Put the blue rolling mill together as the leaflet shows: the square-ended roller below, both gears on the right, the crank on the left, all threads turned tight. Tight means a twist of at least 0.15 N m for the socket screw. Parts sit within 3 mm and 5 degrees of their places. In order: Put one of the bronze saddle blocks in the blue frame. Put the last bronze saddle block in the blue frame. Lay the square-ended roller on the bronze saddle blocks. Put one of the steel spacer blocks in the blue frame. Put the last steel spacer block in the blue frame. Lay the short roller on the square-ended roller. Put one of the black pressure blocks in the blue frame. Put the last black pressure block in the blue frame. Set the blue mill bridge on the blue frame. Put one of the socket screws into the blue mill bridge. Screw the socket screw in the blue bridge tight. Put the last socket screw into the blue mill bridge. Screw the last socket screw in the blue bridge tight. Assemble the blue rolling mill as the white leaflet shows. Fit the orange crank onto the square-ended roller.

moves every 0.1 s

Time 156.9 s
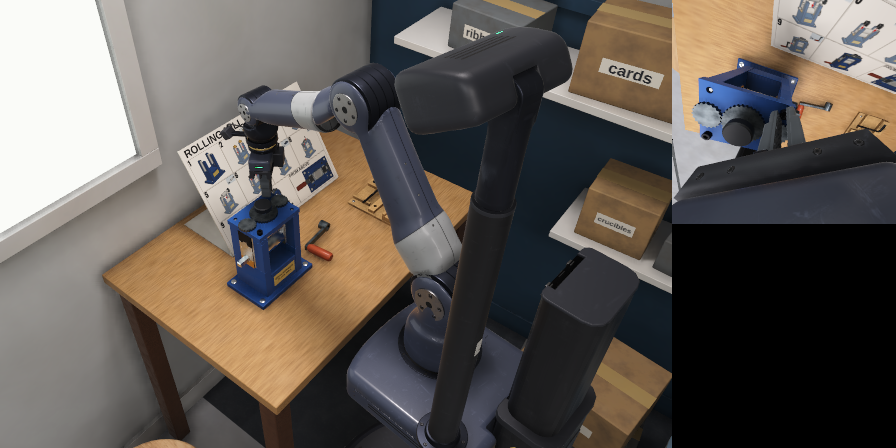C543 R454737536500600500516500599011e508641482

R501500501500511500500
hold
hold
R501500500501500500510
R501500500501500500507
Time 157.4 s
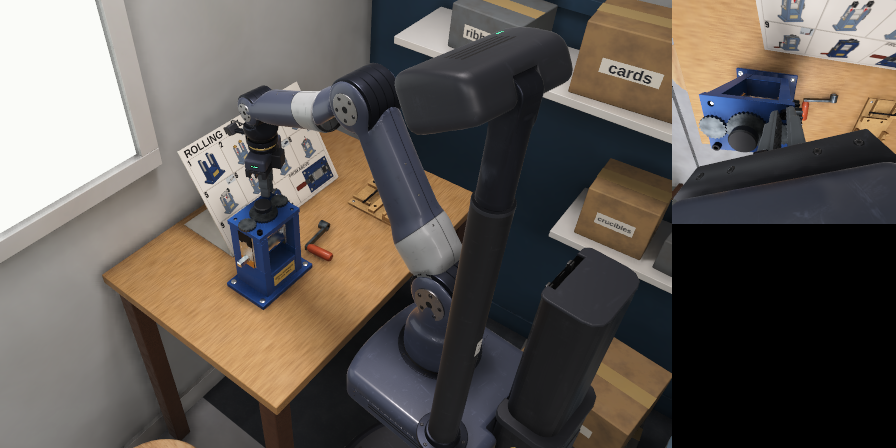C543 R454737536500600500526500597011e508641482

hold
R501500500
R501499500500495500500
R501498500500488500500
R500498500500475500500
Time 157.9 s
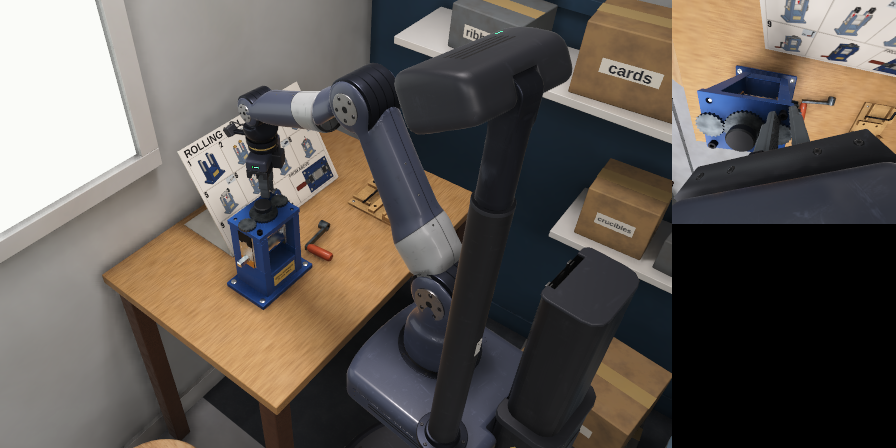C543 R454737536500600500517500598018e508641482

R500498500500460500500
R501499499500451500500
R501499499500448500500
R501499500499448500500
R501500500499448500500
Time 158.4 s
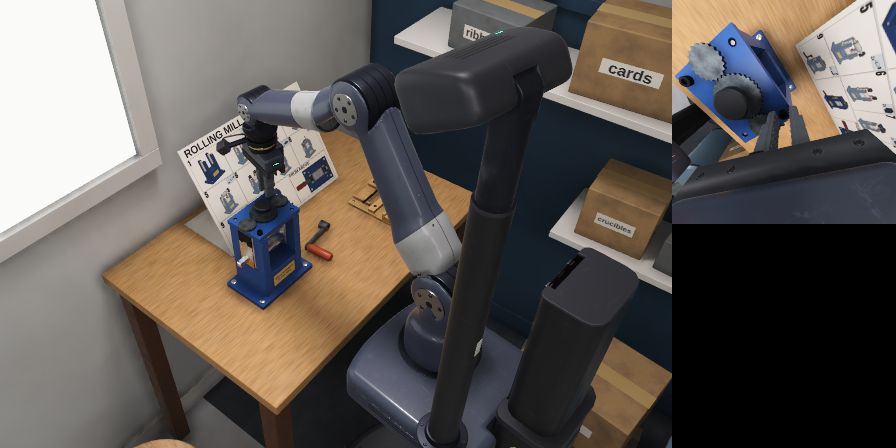C543 R454737536500600500435500576018e507641482

R501500500500448500500
R501500499500447500500
R501499499500447500500
R501499500500448501500
R501499500500448501500
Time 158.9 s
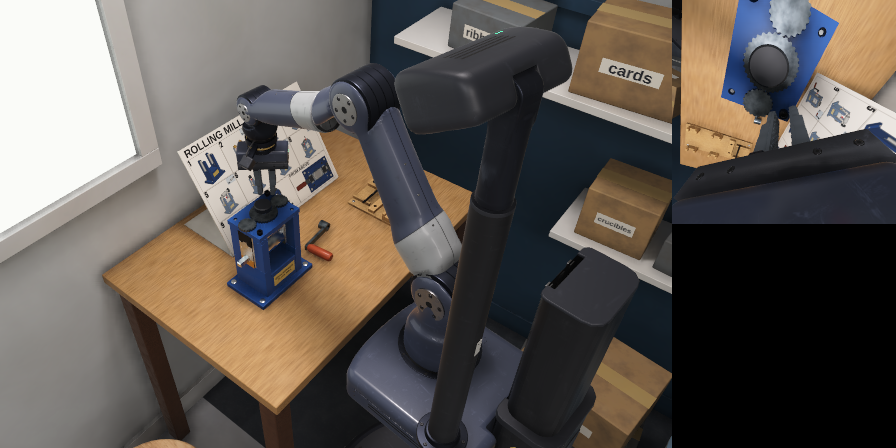C543 R454737536500600500401500488018e508641482

R501499500500448500500
R501499499500448500500
R501500499500447500500
R501500500500447500500
R501499500500448500500
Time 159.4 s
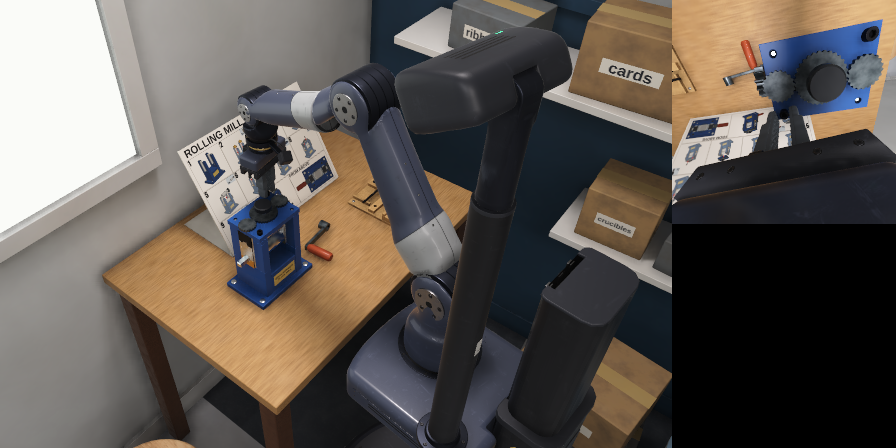C543 R454737536500600500456500410018e508641482

R501499500500448500500
R501499499500447500500
R501500499500448500500
R501499499500448500500
R501499500500448500500
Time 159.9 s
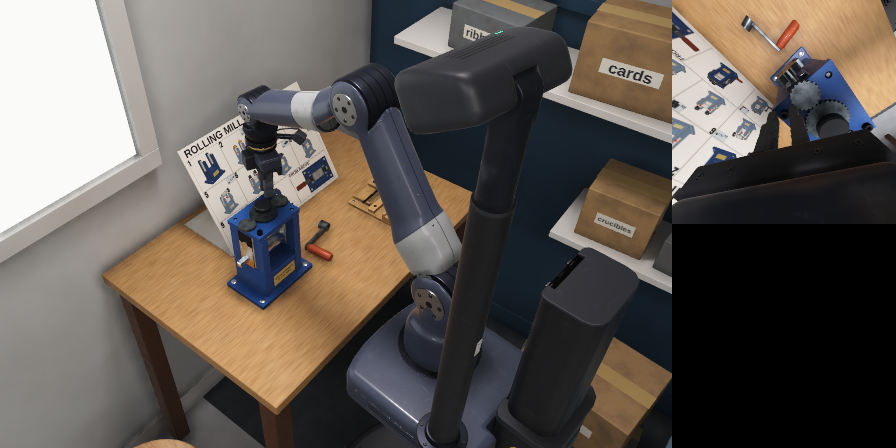C543 R454737536500600500551500414018e507641482

R501499500500448500500
R501500500500447500500
R501500500500448501500
R501499500500447501500
R501499499500448500500
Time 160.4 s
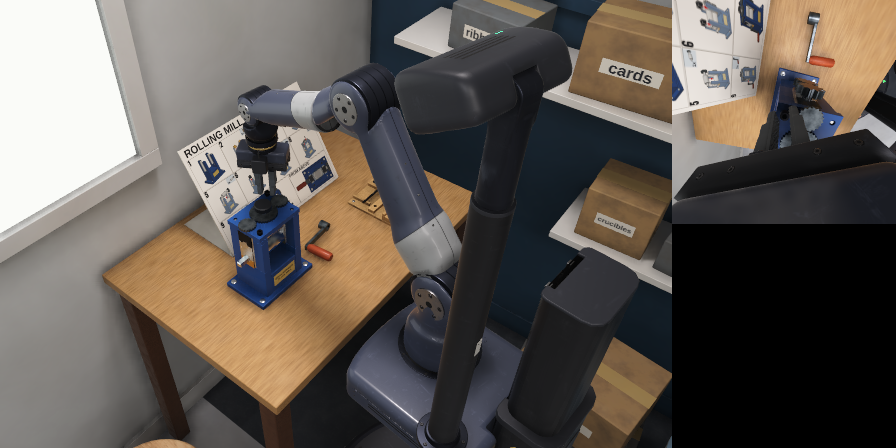C543 R454737536500600500600500496018e508641482

R501499499500455500500
R501500500500468500500
R501500500500482500500
R501500500500493500500
R501500499
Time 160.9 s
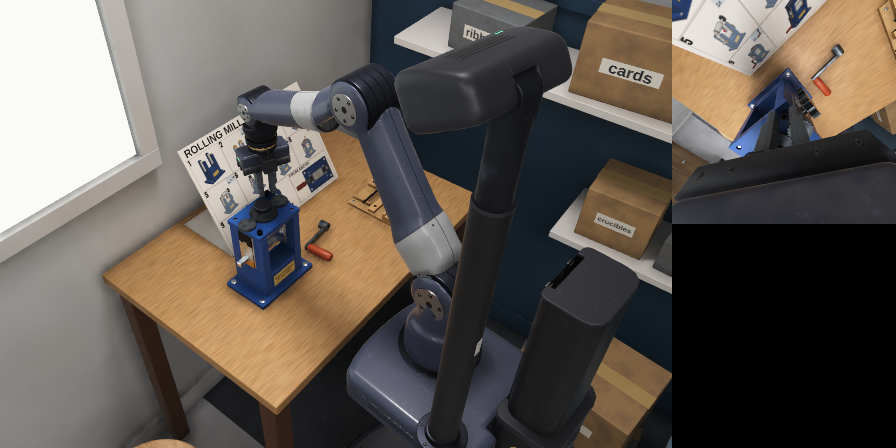C543 R454737536500600500589500546018e507642482

hold
R501499500500500500482
R501499500
hold
hold
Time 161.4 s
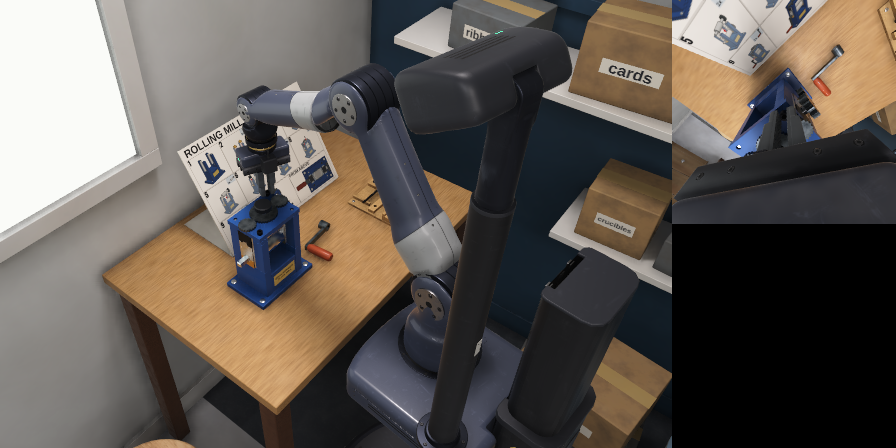C543 R454737536500600500589500546011e507642482

R501500499500513500500
R501500500500535500500
R501500500500550500500
R501500500500555500500
R501500500501556500500
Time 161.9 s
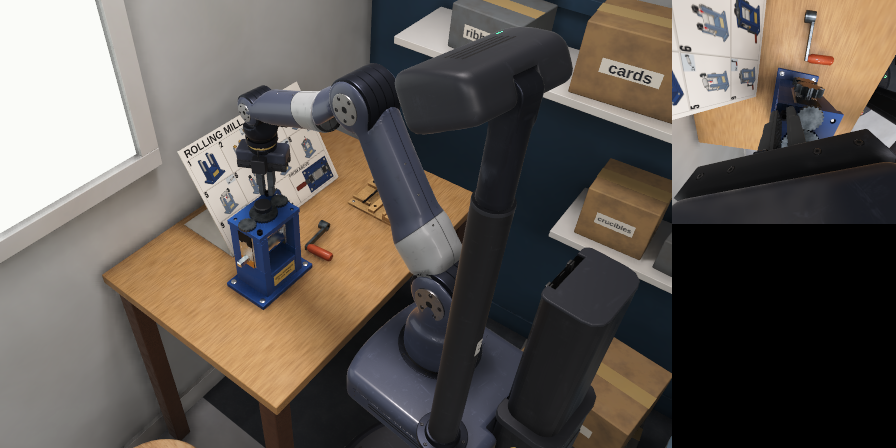C543 R454737536500600500596500472011e507642482

R500500500501555500500
R500499500500555500500
R500499500500555500500
R500499500500556500500
R500499500500555500500
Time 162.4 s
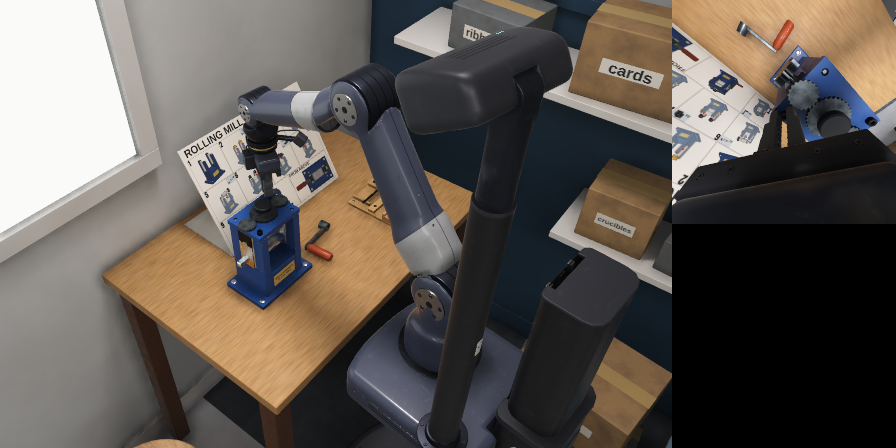C543 R455738536500600500523500403011e507641482

R500499500500556500500
R500499500501555500500
R500499501501555500500
R500499501500555500500
R500499501500556500500
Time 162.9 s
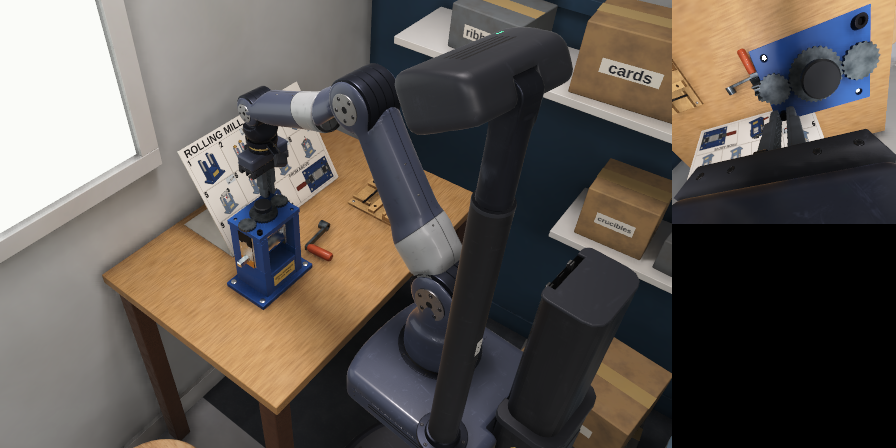C543 R455738536500600499428500431011e507642482

R500499501501556500500
R500499501501555500500
R500499501501555500500
R500499502501555500500
R501499502501556500500
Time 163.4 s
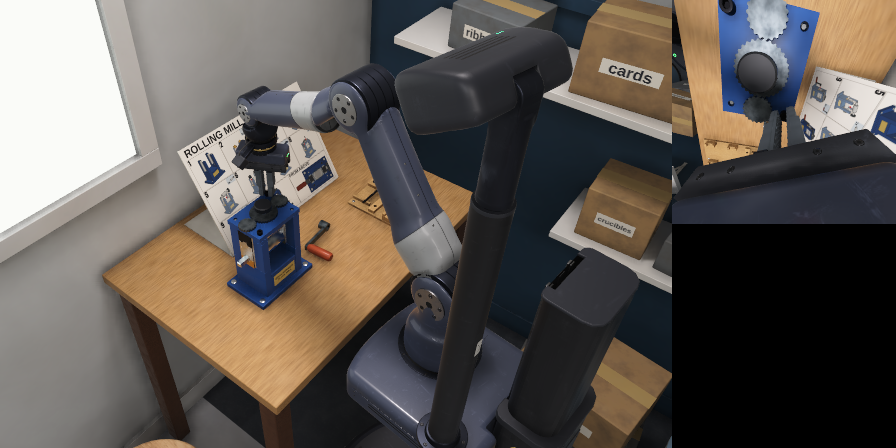C543 R454738536500600499404500528011e507642482

R501499502501555500500
R501499501501556500500
R501499501501556500500
R501499501501556500500
R501499501501555499500
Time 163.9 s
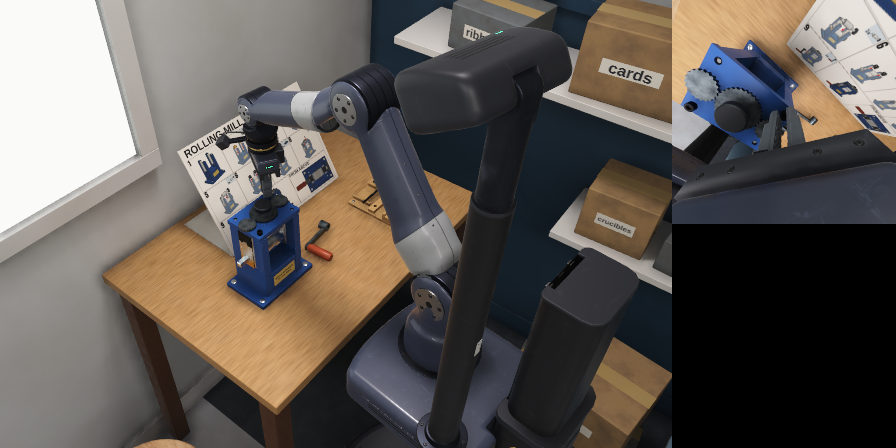C543 R454738536500600500477500597011e507641482

R502499501500555499500
R502499501500542500500
R502499501501520500500
hold
hold
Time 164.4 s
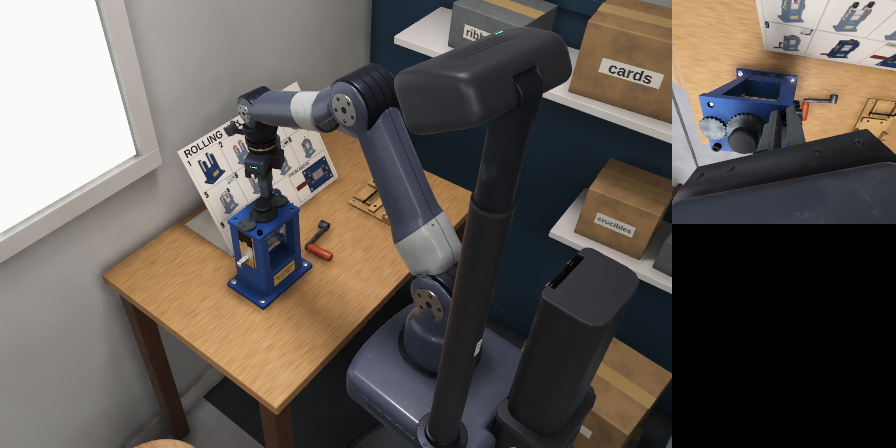C543 R454738536500600500525500597011e507642482

R502499500500500500510
R502499500500500500508
R501499500
hold
R501499499500498500500
